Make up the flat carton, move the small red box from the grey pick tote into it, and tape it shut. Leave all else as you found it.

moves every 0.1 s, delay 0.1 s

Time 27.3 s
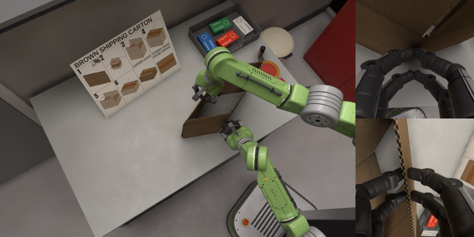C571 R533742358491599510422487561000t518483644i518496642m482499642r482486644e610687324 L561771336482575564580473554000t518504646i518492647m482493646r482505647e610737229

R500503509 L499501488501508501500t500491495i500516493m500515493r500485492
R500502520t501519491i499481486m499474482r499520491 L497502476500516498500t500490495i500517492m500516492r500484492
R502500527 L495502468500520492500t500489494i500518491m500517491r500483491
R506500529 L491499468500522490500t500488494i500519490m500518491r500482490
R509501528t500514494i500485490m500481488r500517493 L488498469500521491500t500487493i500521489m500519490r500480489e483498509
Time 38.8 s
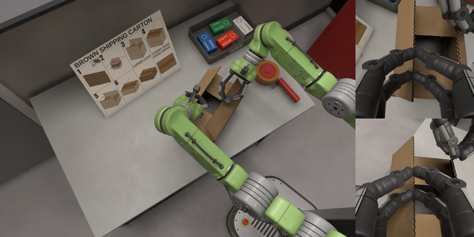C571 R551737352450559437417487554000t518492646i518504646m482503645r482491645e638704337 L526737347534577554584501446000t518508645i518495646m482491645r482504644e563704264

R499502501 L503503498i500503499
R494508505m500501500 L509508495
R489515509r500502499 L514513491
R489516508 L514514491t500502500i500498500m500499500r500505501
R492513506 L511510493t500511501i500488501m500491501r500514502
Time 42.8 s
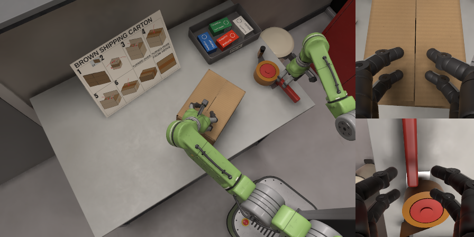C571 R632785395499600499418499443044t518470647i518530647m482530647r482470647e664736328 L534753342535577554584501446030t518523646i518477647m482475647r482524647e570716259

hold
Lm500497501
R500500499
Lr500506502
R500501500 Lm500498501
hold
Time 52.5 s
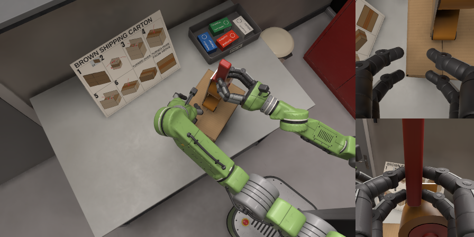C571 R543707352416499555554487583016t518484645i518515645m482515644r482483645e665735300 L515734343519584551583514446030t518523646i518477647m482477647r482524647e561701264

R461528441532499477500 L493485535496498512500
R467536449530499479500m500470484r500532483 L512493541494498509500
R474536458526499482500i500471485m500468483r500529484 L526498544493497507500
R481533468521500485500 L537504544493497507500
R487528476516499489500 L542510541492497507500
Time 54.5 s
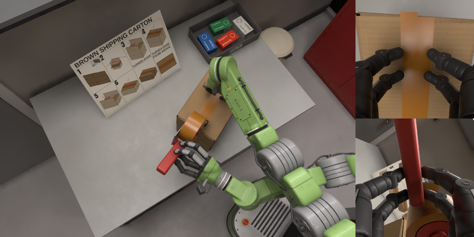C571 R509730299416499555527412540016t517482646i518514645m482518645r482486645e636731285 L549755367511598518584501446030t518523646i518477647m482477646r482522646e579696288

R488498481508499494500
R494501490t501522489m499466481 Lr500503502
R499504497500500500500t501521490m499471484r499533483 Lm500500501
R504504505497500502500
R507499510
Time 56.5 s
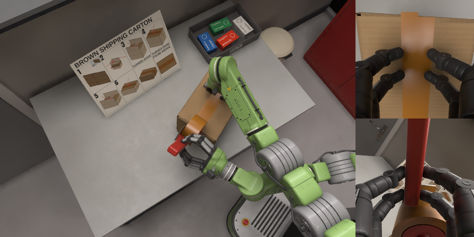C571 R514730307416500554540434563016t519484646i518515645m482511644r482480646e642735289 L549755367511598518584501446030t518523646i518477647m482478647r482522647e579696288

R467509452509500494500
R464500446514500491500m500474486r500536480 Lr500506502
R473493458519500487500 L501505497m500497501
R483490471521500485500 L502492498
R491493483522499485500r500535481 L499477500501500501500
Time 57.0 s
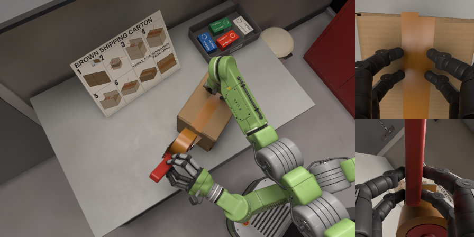C571 R502731289416500555533420550016t519484645i518515645m482513644r482482646e628727279 L549755367511598518584500446030t518523646i518477647m482478647r482523647e579696288

R501500497523499485500 L483464511506500506500m500499500r500501500
R511506512523500485500 L465462519510500511500m500501499r500497498
R521512526519500487500 L451464517512501512500r500496498
R526513537515500490500 L444467509512501511500r500497499
R530513544511500491500 L441471494511501507500r500498500
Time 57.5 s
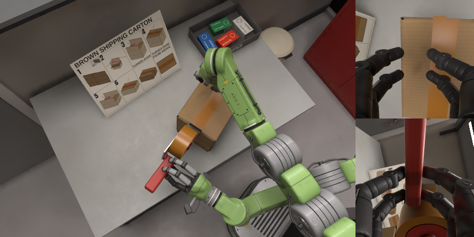C571 R503732290416500554510402516016t519484645i518515645m482513644r482482646e629726280 L536740372500596528583515446030t518523646i518477647m482476647r482525647e575689289

R532509546509500492500 L444475478510501503500
R534505547506500492500 L451480464510502500500
R535501548504500491500 L461485456510503498500
R536496549502500489500 L470490452509503496500
R537493551500500487500e518500510 L477494449508503495500e482520466
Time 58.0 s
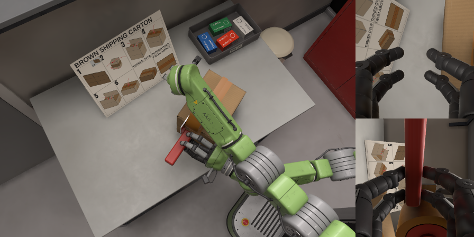C571 R518738314416506554495400504016t519484645i518515645m482513644r482482646e648735292 L509729361497589545580529448030t518523646i518477647m482477647r482523647e563691278

R536491552497500486500e513502508 L484500448507503493500e485520467
R536492552495500485500i501470485m501475487 L491505448505503491500
R536493553492500483500 L500509447503503489500
R534493549491500483500i501470485m501474487r501536480 L507511450502502488500
R522494530494500489500 L508508467501501491500
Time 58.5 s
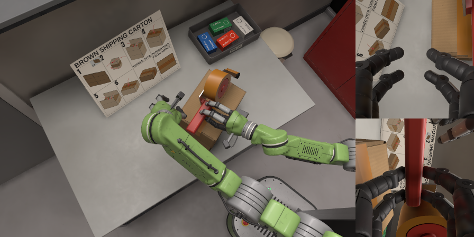C571 R536736342420532551470405512016t519484645i518515645m482513644r482482646e661734299 L502729335510583555581525447030t518523646i518477647m482477647r482523647e557701259

R509497510498500495500
hold
Ri501470484m501473485r501535480 L502500501
hold
hold
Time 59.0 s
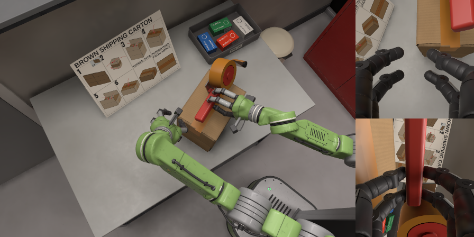C571 R541735349424543549461410518016t519484645i518516645m482514645r482482646e661731301 L504731326517582555582519447030t518523646i518477647m482477647r482523647e558703254

R503498499
R504498499 L503499500
hold
hold
hold
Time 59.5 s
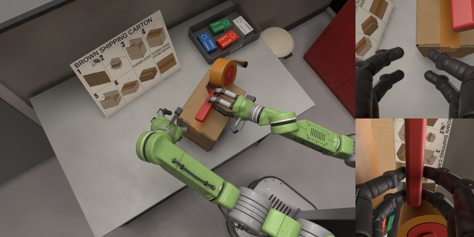C571 R541735349424543549461410518016t519484645i518516645m482514645r482482646e661731301 L504731327517582555582519447030t518523646i518477647m482477647r482523647e558703255

R515502519489508512500 L511504504500500498500
R528504538476515525500 L521508508500500496500
R537507549469517531500 L527511512500500495500
R537504549469516533500i501469484m501473485r501534481 L528510513500501495500
R537506548468516532500i501469484m501473485r501534481 L527511512500501495500
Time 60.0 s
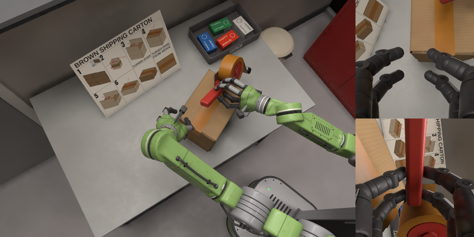C571 R549736362421536550491413548016t519484645i518516645m482514645r482483645e668733301 L510734330521581555583515447030t518523646i518477647m482477647r482523647e561705255

R535505548468514532500i501469484m501473485r501535481 L525512511500500495500
R534506547468513532500i501469484m501473485r501535480 L524511510500500494500
R534506548468512532500t499520490i501469484m501473485r501535480 L525511510500500494500
R535506548467510532500i501469484m501472485r501535480 L525511510500500495500
R535505548467508533500i501469484m501472485r501534481 L525512511500500495500
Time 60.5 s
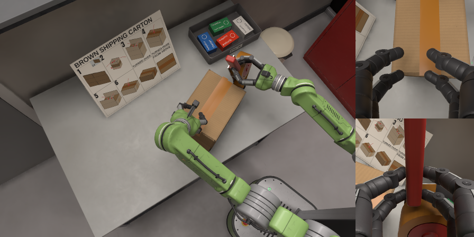C571 R568740390417519552547474584016t518484645i518516645m482515645r482483645e674738302 L524741337529578555584506446030t518523646i518477647m482477647r482523647e567711257

R535506547466507533500i501470484m501472485r501534481 L522513510499501495500
R535506547466506533500i501470484m501472485r501534481 L519516508499501495500
R534505547465504533500i501470484m501471485r501533482 L514520505
R531504544468502532500i501470484m501470485r501532482 L510522502
R520501527479501521500i501469484m501469484r501532482 L505513500
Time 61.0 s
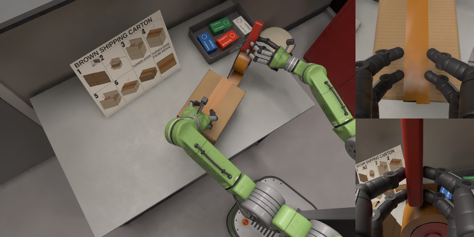C571 R584743413416505554549548573016t518484645i518516645m482516645r482485645e672740310 L533749342535577554584500446030t518523646i518477647m482477647r482523647e570713259

R509499509492501508500i501470483m501469483r501532482 L502504499
Ri501470483m501469483r501531482
R500497496500501500500i501470483m501469483r501531482
R499497497i501470483m501469483r501531482
Ri501470484m501469484r501531483
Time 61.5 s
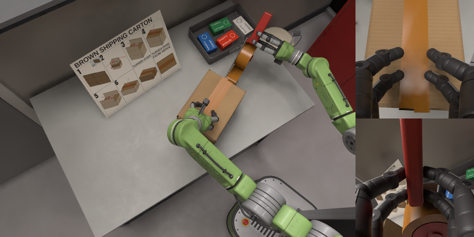C571 R589744420416500554539568561016t517484645i518516645m482516645r482485645e671741315 L535752342535577554584500446030t518523646i518477647m482477647r482523647e571715258

R500499499499500501500i501470484m501469484r501531483
Ri501469484m501469484r501531483
Ri501469484m501469483r501531483 L500499498
L499499497
hold
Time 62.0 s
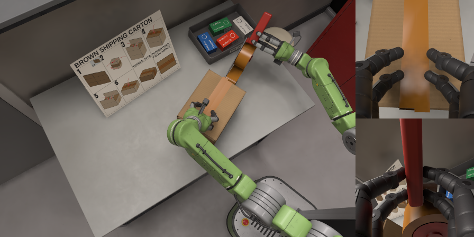C571 R589744421416500554539569561016t517484645i518516645m482516645r482485645e671741315 L534753342535577554584500446030t518523646i518477647m482477647r482523647e571715258

hold
hold
R490500488494499504500 L501504499
R482502480490499507500 L501508499
R485501482489500507500 L501507498
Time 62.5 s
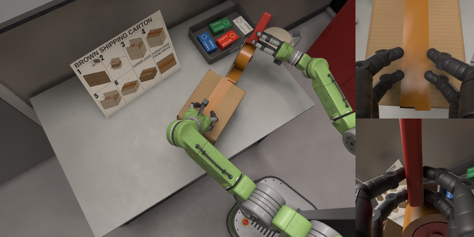C571 R587744419416500554538571559016t517484645i518516645m482517645r482486645e671741314 L534753342535577554584500446030t518523646i518477647m482477647r482523647e571715258

R494496491493500505500
R495481493498499502500t502521490i501471484m501466483r501526485 L501506498m500501500
R493464490503499498500 Lr500502501
R489448485509499494500r501524486 L501506499500500499500
R486442478515500490500 Lm500501501
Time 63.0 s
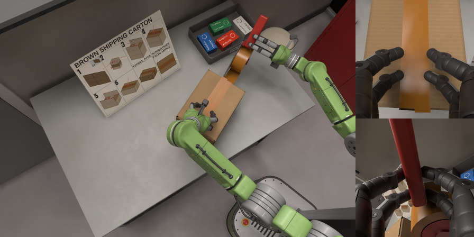C571 R583738414416500554535576555016t516483645i518515645m482521646r482489644e671739311 L534753342534577554584501446030t518523646i518477647m482476646r482522646e571715258

R478437466528499482500
R471438455539499475500 Lm500501501r500502501
R464451446538499475500m500464481
R464470445530500481500i500470484r500528485
R474489460518499489500
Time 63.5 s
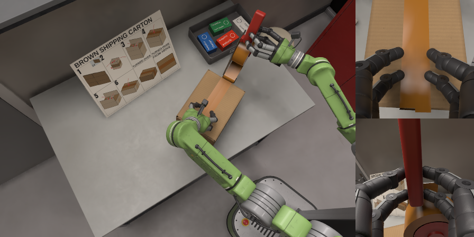C571 R571710396416501554553523582016t518484645i518515645m482517645r482486645e672731305 L534753342535576555584501446030t518523646i518477647m482477646r482523646e571715259

R487499479509499495500m500468483r500530484 L502506498
R497503494 Lr500502502
hold
Lm500500501
hold
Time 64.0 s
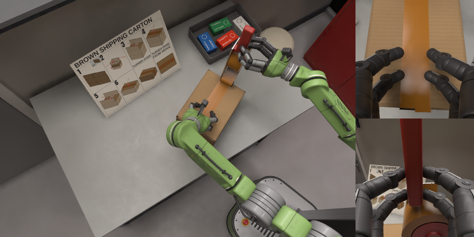C571 R564708384416500554554503584016t518484645i518515645m482516645r482485645e673730302 L534753342535576555584501446030t518523646i518477647m482477647r482522646e571715259

R498503499
R492503492499500501500
R488505487496500502500
R496511497490499506500 Lr500503501
R509518514484499510500
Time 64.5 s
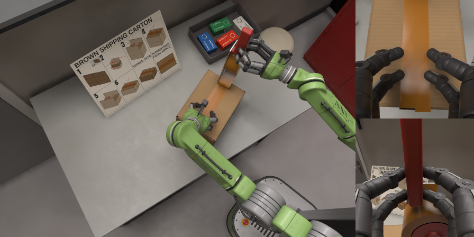C571 R562708382415499553553507584016t518484645i518515645m482516645r482485645e672729302 L534753342535576555584501446030t518523646i518477647m482477647r482522647e570715259

R521528532479500513500 Lm500500499
R527536541476500515500t500519491i500469483m500471484
R527540540475500516500
R523541533476500515500 Lr500504501
R518541527476500515500
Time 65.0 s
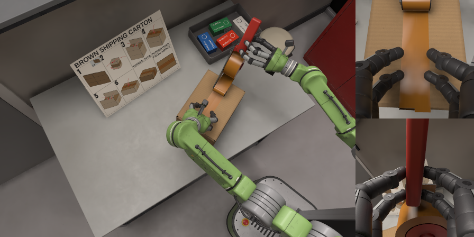C571 R571721396415499553545550574016t519484645i518516645m482514645r482482645e672734305 L534753342535576555584500446030t518523646i518477647m482477646r482522646e570715259

R515539522477501514500
R510526513486501509500 Lm500500501
hold
Lr500504502
hold
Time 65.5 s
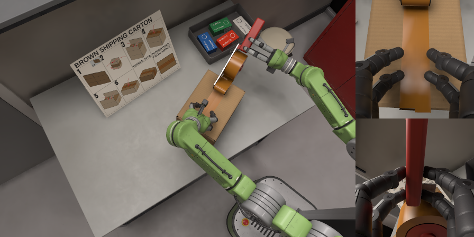C571 R577735406415498553532579553016t519484645i518516645m482514645r482482645e672739308 L534753342535576554584500446030t518523646i518477647m482477646r482523646e570715259

R499500498 L502505498
R501485498 L502502498
R504470499503499496500 L501498498
R509468500509498488500r501533482 L501494498
R514479498516497478500i501470484m501469484r501531484 L501490498
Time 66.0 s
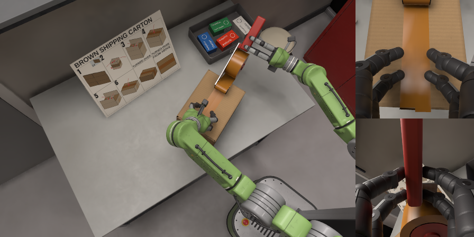C571 R577730406415500553534577554016t518483645i518515645m482516645r482484645e672737307 L534753342535577554584500446030t518523646i518477647m482477647r482523647e571715258

R519497495522496469500 L502487498r500499500
R522512495525494464500 L502487498r500497499
R523524495526491461500i501468483m501474485r501535482 L500489498
R522530496526487460500t498514494i501464482m501479488r501540480 L498490498t500503500i500497500m500497500r500501499
R522535496527485458500t498509496i501460480m501481489r501545478 L497492498t500508500i500491499m500492499r500507499
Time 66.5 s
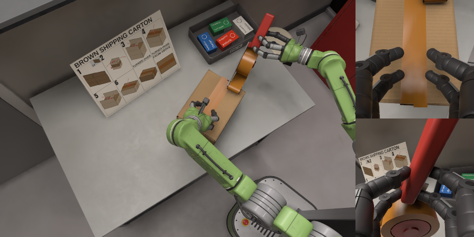C571 R586728404416523550555531578018t520490643i518524647m482508644r482472648e673732307 L534748341535576554584500446030t518523646i518477647m482477647r482524647e570713259

R521532496528482459500t498506497i501455477m501487492r501549474 L496493497500499500500t500513501i500486500m500486500r500513500
R524535496528479458500t498511494m500486491r500543480 L496492495t500517500i500483500m500483500r500517500
R525550497532475455500e500504499 L496494495499500500500t500518500i500481500m500481500r500519500e496500499
R493497505498505508500i500446474r500542484e501504495 L500503504500500500500t500518500i500481500m500481500r500519500e500501501
Rt497514493i500465484m500483490r500533486 Lt500517500i500482500m500482500r500518500
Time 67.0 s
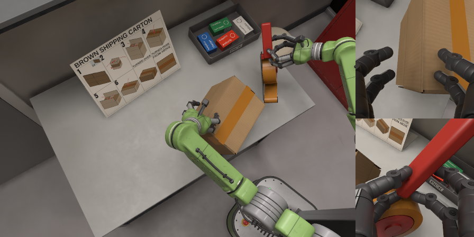C571 R600743400426559533524476594018t521489643i518524648m482503640r482480645e673729312 L533743338534576555584500447066t518542647i518460647m482460647r482540647e569712258

R487470502i500469487m500481489r500530486 L501503503500500500500t500511500
hold
hold
hold
R507504504501500499500
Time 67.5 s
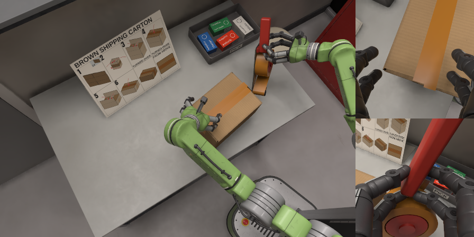C571 R594734403419544539541495591018t521488643i518522647m482504641r482482646e673730310 L532745341534576555585500447100t518558647i518442647m482442647r482558647e570712258

R514515512500501498500t497516492i500469487m500480488r500531484
R520528516499501497500
R523536517498501496500
R525541514498500494500
R524541511497500494500
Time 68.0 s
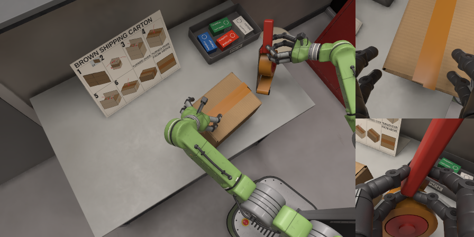C571 R601744408422548540542493591018t521489643i518522647m482504641r482482646e674731312 L532745341534576554585500447100t518558647i518442647m482442647r482558647e570712258

R519539508497501493500i501470488m500480487
R513535505496502491500
R506529502494502487500
R501522498492502484500
R496517494491502480500r501531483
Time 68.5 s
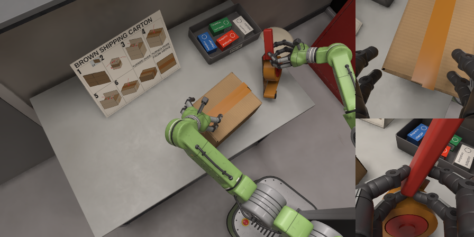C571 R609764413430561537542493591018t521489643i518522647m482504641r482482646e674733316 L533745341534576555585500447100t518558647i518442647m482442647r482558647e570712258

R493516491490502478500
R492517489489502476500i501470489m501479487r501532483
R493520489488502474500
R494524491487502473500
R494527493487502474500
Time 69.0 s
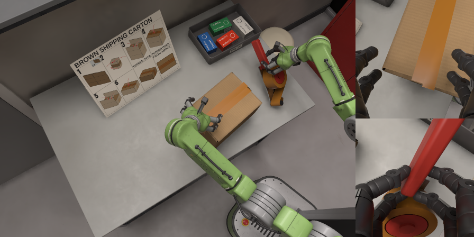C571 R607776409461589525542493591018t521489643i518523648m482504641r482482646e665727324 L533745341534576555585500447100t518558647i518442647m482442647r482558647e570712258

R495528495488502475500i501470488m501478485r501532482
R496528497489502476500
R498526499491502479500
R499522499493502483500
R500512499495501490500
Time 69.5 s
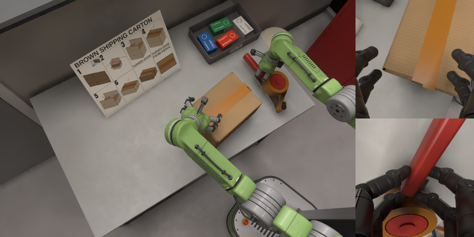C571 R605792407504600507542492590018t521489643i518523648m482505641r482483646e648717340 L532745341534577555585500447100t518558647i518442647m482442647r482558647e570712258

R500502498498500496500
R501497498i501469488m501477484r501532481
hold
hold
hold
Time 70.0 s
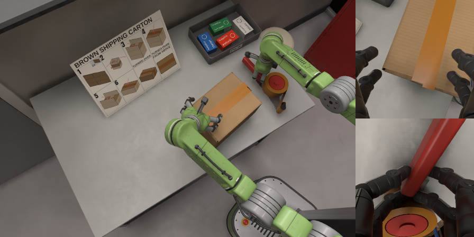C571 R606796407512599503542492590018t521489643i518523648m482505641r482483646e643714345 L533745340534576555585500447100t518558647i518442647m482442647r482558647e570712258

R500498498499500499500i501469488m501477484r501532481
R499497498i501469488m501477484r501532481
Rt496515492i501469488m501477484r501533481
Ri501469488m501477483r501533480
Ri501469488m501477483r501533480
